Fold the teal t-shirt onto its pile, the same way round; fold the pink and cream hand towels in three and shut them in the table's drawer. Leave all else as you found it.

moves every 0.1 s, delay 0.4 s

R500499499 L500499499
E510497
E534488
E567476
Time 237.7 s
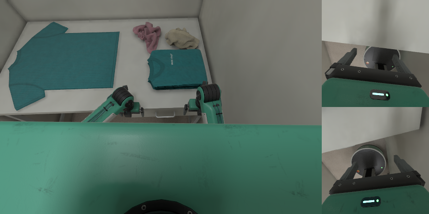C566 R547673320500600501600500498110e563652234 L459687323500600500600500498110e393641257 E501566

E598464
E620456
E627454
E617458
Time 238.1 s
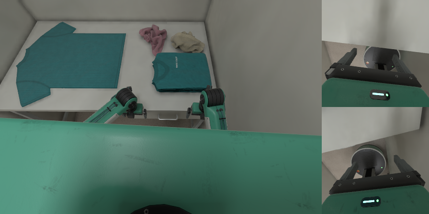C564 R553674315500600500600500490110e563652228 L465687325500600500600500490110e395641265 E505565

E592467
R500500499 E557479
hold
hold
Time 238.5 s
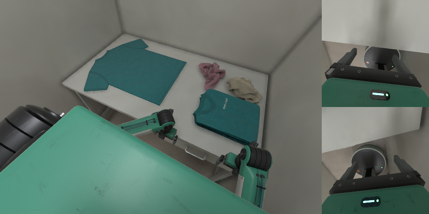C554 R583676277500600500583500444110e551655196 L512690328500600500583500444110e421644308 E534554

hold
hold
hold
hold
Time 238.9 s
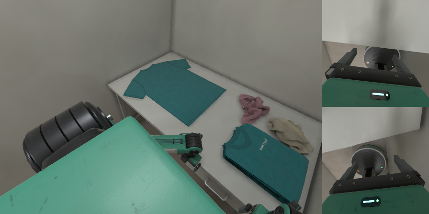C549 R592678253500600500566500425110e539656183 L535691320500600500566500425110e442645324 E548549

R500499499 L500499499
R500495499e500496500 L500495499e501496500
R500488499e500488500 L500488499e501489500
R499480499e501482501 L500480499e501482500
R499475499e501480502 L499475499e501479501
R499474499e502480502 L499474499e501479501
R500477499e501480501 L500477500e501479501
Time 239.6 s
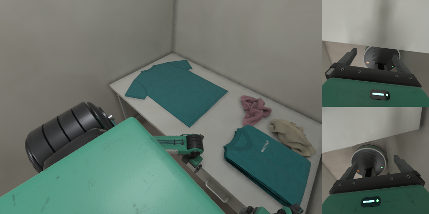C548 R592678252500600500565500424110e539656182 L535691320500600500565500424110e443645324 E549549

R500479499e501480501 L500479499e501480500
R500481500e500480501 L500480499e501480500
R500480500e500480501 L500480499e501480500
R499479499e501479500 L500479499e500479500
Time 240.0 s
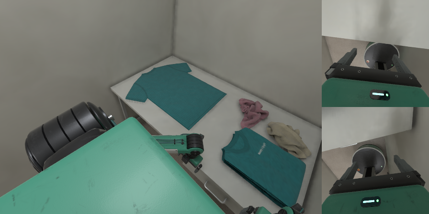C548 R592676252501600500565500424110e539655183 L535690320500600500565500424110e443644325 E549549

R499481499e500479499 L499481499e500480499
R500487499e499481498 L499487499e500481499
hold
hold
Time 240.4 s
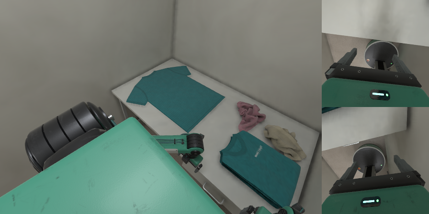C548 R592676252500600500565500424110e539656183 L536690320500600500565500424110e443645325 E549549

L500499499
hold
hold
E497501
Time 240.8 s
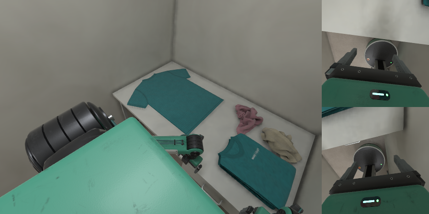C548 R592678252501600500565500424110e539656182 L536692320500600500565500424110e443645324 E549549

E480504
R499499499 E451509
E416515
E388520
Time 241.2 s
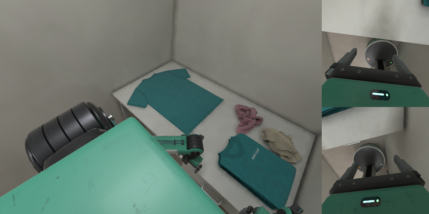C548 R592678252500600500565500424110e539656182 L536692320500600500565500424110e443645324 E549549

E374522
E375522
E392519
E423514
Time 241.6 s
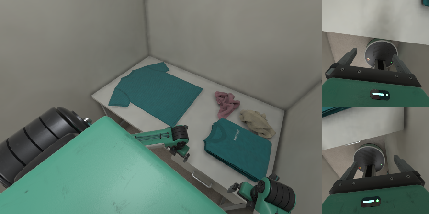C551 R585677274500600500581500441110e550655193 L515691326500600500581500441110e423645310 E536551

hold
L500499499
hold
hold
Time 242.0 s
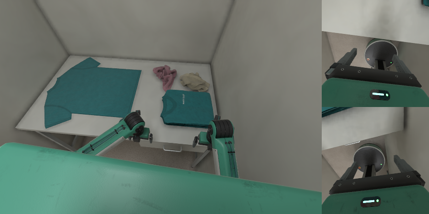C556 R554676312500600500599500489110e563654225 L467689323500600500599500489110e396643264 E506556

hold
hold
hold
B500502500
B501507501
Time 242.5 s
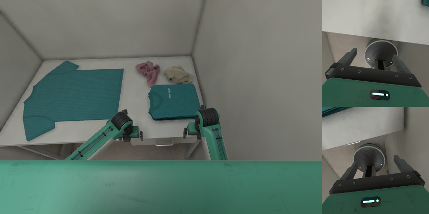C557 R546675318500600500600500499110e563654232 L458689320500600500600500499110e393643253 E500557

B502516501
B504525502
B505534503
B506541503
B506548503
B507554504
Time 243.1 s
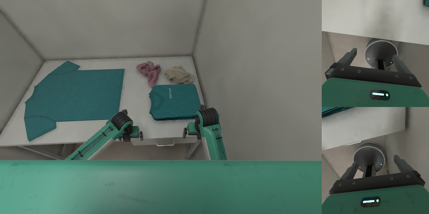C557 R545676318500600500600500499110e562654232 L457689320500600500600500499110e391643254 E500557

B508559505
B509563506
B509567506
B509568505
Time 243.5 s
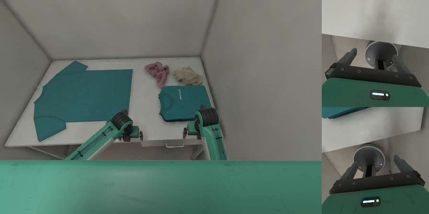C557 R545676318500600500600500499110e563654232 L458689320500600500600500499110e393643253 E500557

B509568505
B509569506
B509566505
B508563505
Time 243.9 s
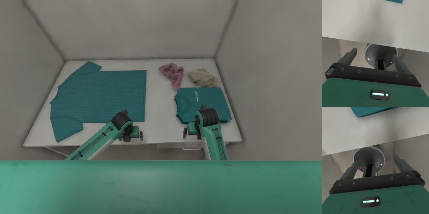C557 R545676318500600500600500499110e563654232 L458689320500600500600500499110e393643253 E500557

B508560505
B507555505
B507548504
B506541503
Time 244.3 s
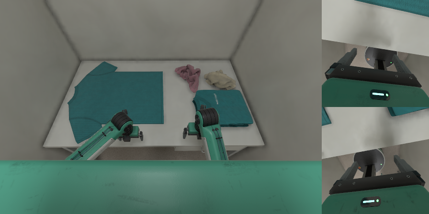C557 R546675317500600500600500499110e564654232 L458689320500600500600500499110e394643253 E500557

B505533502
B503525502
B502517502
B501508501
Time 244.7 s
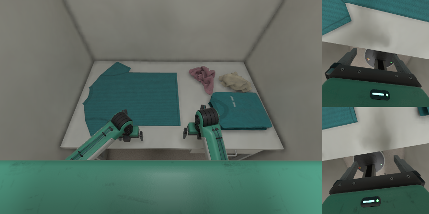C557 R546675317501600500600499499110e564654232 L458689320501600500600499499110e394643253 E500557

hold
hold
hold
hold
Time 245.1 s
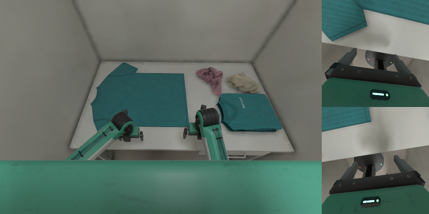C557 R546675317500600500600500499110e564654231 L459689320500600500600500499110e394643253 E500557

hold
hold
hold
hold
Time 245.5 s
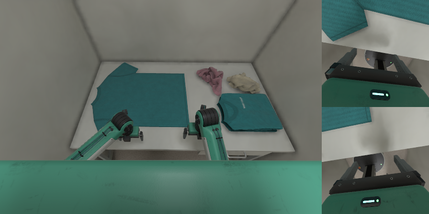C557 R545676318500600500600500499110e563654232 L458689320500600500600500499110e393643253 E500557

R501504504500493500495 L494501499500493500495
R500508510500486500490 L487503499500486500490
R500509512500483500500 L484504499500483500500
R500509512500482500495 L483504500500482500495
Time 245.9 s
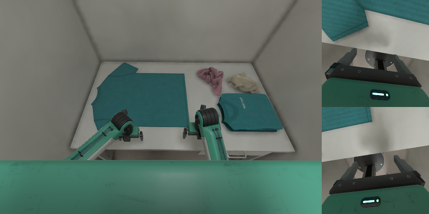C557 R546675318500600500600500499110e563654232 L458689320500600500600500499110e393643253 E500557

R500509512500483500500 L484504500500483501500
R499509512500483501495 L484504500501483501495
R500509511500483501500 L484504499501483500500
R500509511501483500495 L485504499500483500495
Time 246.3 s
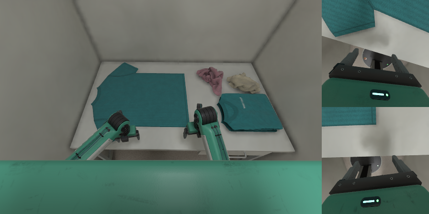C557 R545678321500600500599500516100e568654236 L453690320501600500599500516100e393643249 E500557

R500509512501483500500 L485504499500483500500
R499509512500483501495 L484504499500483500495
R500509512500483500500 L484504500500483500500
R500508511500484500500 L485503500500484501500
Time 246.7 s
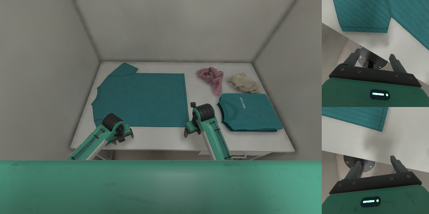C557 R545683327500600500591500541090e574653242 L446693320500600500591500541090e393644243 E500557

R501505506500491500500 L491502499500491501500
L497500499
hold
R500499499 L500499499501500500500
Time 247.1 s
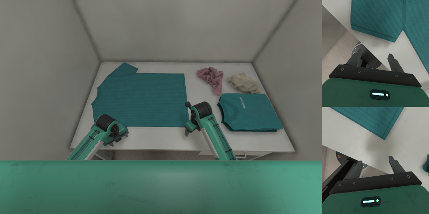C557 R545687332500600500577500564080e580652248 L439695320501600500577500564080e394644239 E500557

hold
L501499499500500500500
L501499499
hold
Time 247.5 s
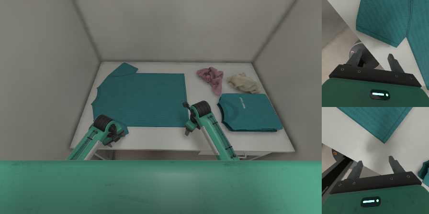C557 R545689334500600500572500570080e582651250 L436695320500600500572500570080e394645237 E500557

hold
R500499498
R500498498 L501499498
hold
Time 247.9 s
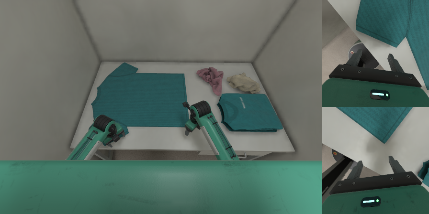C557 R545689334500600500572500569080e582651250 L437695320500600500572500570080e394645237 E500557

hold
L500499499
hold
R500502502500496500495 L496500499500496500495
R500506507500489500500 L490502499500489500500
R500508511500484500494 L485504500500484500495
R500509512500483501500 L484504500500483500500
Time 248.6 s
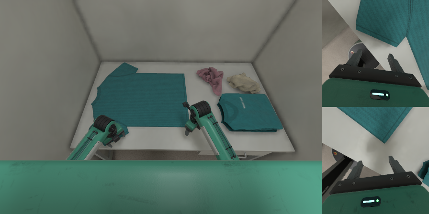C557 R545688334500600500572500569080e582651250 L437695320500600500572500570080e394645237 E500557

R500509512500483501496 L484504500500483500495
R500509512501483500500 L484504499500483501500
R500509511501483500494 L484503499500483501495e503501495
R500509511500483500500 L484503499500483500500
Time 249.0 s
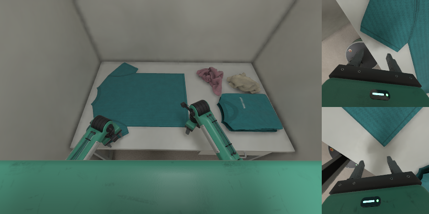C557 R545691337500600500561500579070e584650254 L433696320500600500561500579070e395645235 E500557

R500508512500483500496 L484504499500483500495
R499509512500483501500 L484504499501483501500
R500509512500483501494 L484504500501483501495
R500509512500483500500 L485504500500483500500
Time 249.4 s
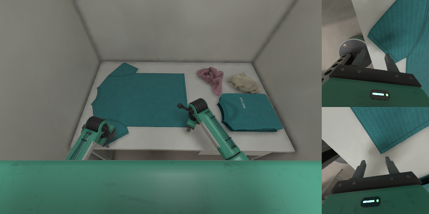C557 R544695342500600500539500592060e588648260 L426698320500600500539500592060e398646231 E500557

R500506509501487500500 L489503499500487500500
R500502504 L494501499
hold
R500499498500500500500 L500499499500500500500
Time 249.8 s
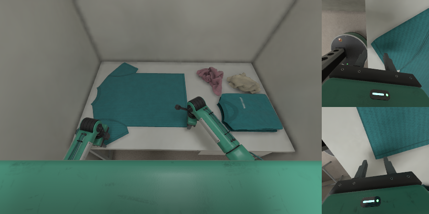C557 R544699348500600500514500599050e590645267 L418700320500600500513500599050e401647229 E500557

hold
R501502501500500500497 L501501501500500500496
R500506503 L500505505
R500508504500500500495 L500507506500500500496
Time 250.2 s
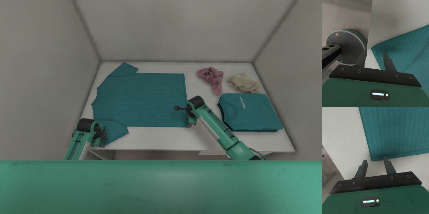C557 R544701351500600500502500600050e591644270 L415701320500600500502500600050e402647228 E500557

R500507504 L500507505
R500506502 L500507503
R500505500 L500505501
R501505499 L500505499
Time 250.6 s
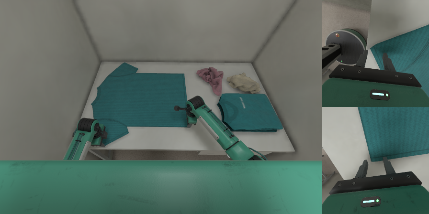C557 R544703351500600500502500600047e590644270 L415703322500600500502500600046e403647229 E500557

R501504499 L500504498
R500503499 L501504498
R500503499 L501503499
R500502499
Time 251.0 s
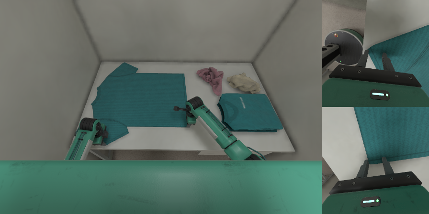C557 R544705353500600500502500600042e589644271 L415705323500600500502500600042e404648230 E500557

L500500500
hold
hold
L500499499
